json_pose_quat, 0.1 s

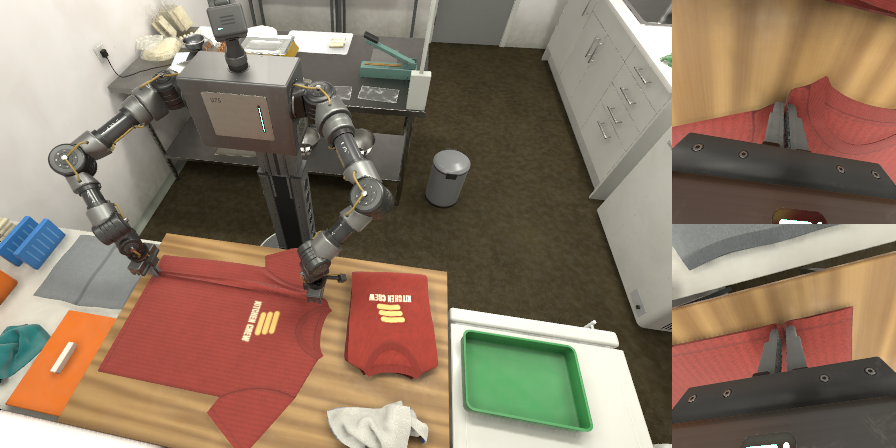R 509 -315 15, 0 0 -100, -100 -1 0, 8. L 502 317 14, 0 0 -100, 100 1 0, 4. Base. Camera 1009 511 1143, -59 -14 -79, -19 98 -3
{"right": {"position": [0.509, -0.315, 0.015], "rotation": [0.001, -0.711, 0.703, 0.001], "gripper": 0.008}, "left": {"position": [0.502, 0.317, 0.014], "rotation": [0.000, 0.703, 0.711, 0.002], "gripper": 0.004}, "base": [0.000, 0.000, 0.000]}

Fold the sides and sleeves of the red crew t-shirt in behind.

{"right": {"position": [0.509, -0.316, 0.019], "rotation": [0.001, -0.711, 0.704, 0.001]}, "left": {"position": [0.501, 0.318, 0.018], "rotation": [-0.003, 0.703, 0.711, 0.000], "gripper": 0.000}}
